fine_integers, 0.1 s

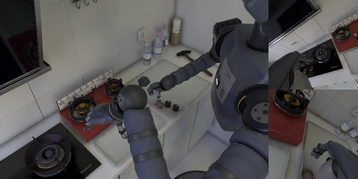R 340 -369 75, 0 0 -100, 51 -86 0, 62, tips 15 8 125, 23 85 125, 6 86 126, -10 40 66, -21 39 59. L 494 150 435, 0 0 -100, -91 41 0, 96, tips 15 12 123, 21 -106 124, 4 -106 125, -13 -107 122, -28 -104 102. Base. Camera 357 603 1026, 8 -73 -67, -100 -8 -3
34033,-36875,7451,30300,8290,67,6234,1464,793,12458,2341,8476,12540,637,8578,12572,-995,4022,6598,-2110,3928,5938,49397,15014,43541,-17087,26338,-50,9600,1512,1200,12309,2107,-10567,12423,401,-10621,12529,-1251,-10689,12155,-2812,-10439,10220,0,0,0

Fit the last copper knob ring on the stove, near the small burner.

31393,-37571,4947,30476,7571,72,6224,1470,803,12460,2365,8549,12596,642,8638,12575,-1003,4040,6576,-2159,3928,5893,49427,15047,43540,-17088,26329,-46,9600,1512,1198,12309,2107,-10567,12423,401,-10621,12529,-1251,-10689,12155,-2812,-10439,10220,0,-3,-1
